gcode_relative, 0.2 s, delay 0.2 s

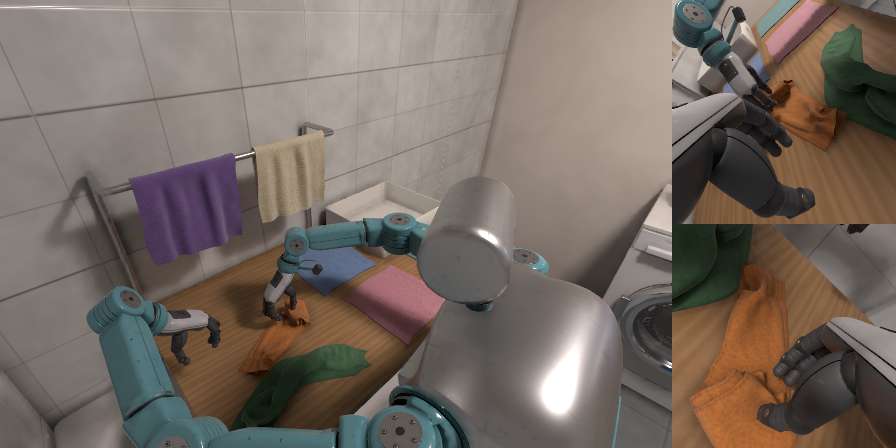R 611 29 45, -4 -19 -98, 21 96 -19, 33, tips 15 23 125, 21 71 125, 4 71 125. L 597 286 132, 0 -1 -100, 1 100 -1, 50, tips 15 -14 124, 21 -79 126, 4 -79 125. Base. Camera 30 456 762, 57 -64 -51, -75 -66 -1

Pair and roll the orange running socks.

T1 G91 G1 X-1.2 Y-9.6 Z15.3 A5.1 B-1.0 C0.0 S59.9
T2 G91 G1 X0.0 Y0.0 Z0.0 A0.0 B0.0 C0.0 S50.4
